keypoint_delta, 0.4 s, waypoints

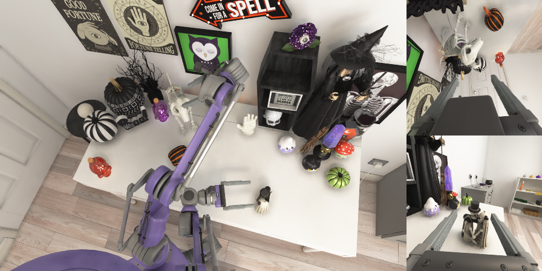R 60 1070 245, 99 12 7, 7 1 -100, 80. L -152 827 565, -72 67 16, -21 0 -98, 80. Camera 1213, -10 90 43, 99 11 0

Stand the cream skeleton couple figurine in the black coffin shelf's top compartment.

R505527523520497445475496447 L500501501500500498499500498
